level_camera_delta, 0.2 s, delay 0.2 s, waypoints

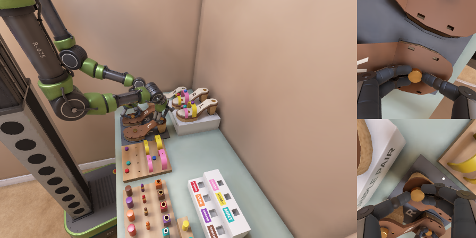R -65 645 750, 0 100 0, -49 0 -87, 16, tips 0 -18 128, 12 16 130, -12 15 130. L -258 701 828, 1 100 -1, -85 0 -53, 16, tips 0 17 128, 12 -17 130, -12 -16 130. Base. Camera 1539, 3 64 77, 100 -5 0

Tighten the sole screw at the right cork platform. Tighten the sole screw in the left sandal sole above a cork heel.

R499499501499423500507t500497499i500503499m500503499 L501498499500424501507t500503500i500497499m500497500 B500500500
